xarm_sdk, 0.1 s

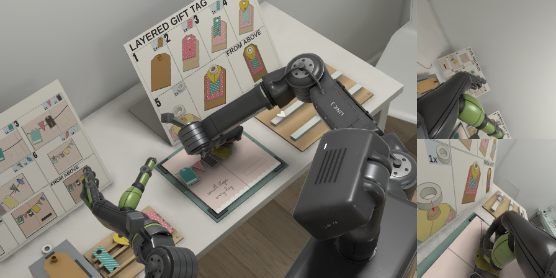R 517 -334 7, 6 -22 -97, -6 -97 22, 0, tips 17 40 106, 19 49 107, 7 45 62, -10 42 55, -22 41 50. L 417 130 456, 52 -86 5, -83 -48 27, 96, tips 15 12 123, 21 -106 124, 4 -106 125, -13 -107 122, -28 -104 102. Base. Camera -157 639 1389, 39 -52 -76, -84 -55 -5
right.set_servo_cartesian([516.5, -333.7, 7.1, 167.3, -4.4, -2.8])
right.set_gripper_position(0)
right.move_thumb(16.6, 40.2, 105.6)
right.move_index(19.5, 49.5, 106.9)
right.move_middle(6.7, 44.6, 62.0)
right.move_ring(-10.1, 41.6, 55.3)
right.move_little(-21.7, 41.4, 50.3)
left.set_servo_cartesian([416.8, 130.1, 455.7, 78.8, -73.8, 41.9])
left.set_gripper_position(850)
left.move_thumb(15.1, 12.0, 123.1)
left.move_index(21.1, -105.6, 124.2)
left.move_middle(3.9, -106.2, 125.3)
left.move_ring(-12.6, -106.9, 121.5)
left.move_little(-28.1, -104.4, 102.2)
base.move(0.0, 0.0, 0.0)

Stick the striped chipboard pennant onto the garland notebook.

right.set_servo_cartesian([516.7, -333.6, 7.1, 167.2, -4.3, -2.8])
right.move_thumb(17.6, 41.7, 103.6)
right.move_index(20.5, 49.0, 105.4)
right.move_middle(6.7, 45.4, 59.8)
right.move_ring(-10.2, 42.2, 54.1)
right.move_little(-21.7, 42.3, 48.6)
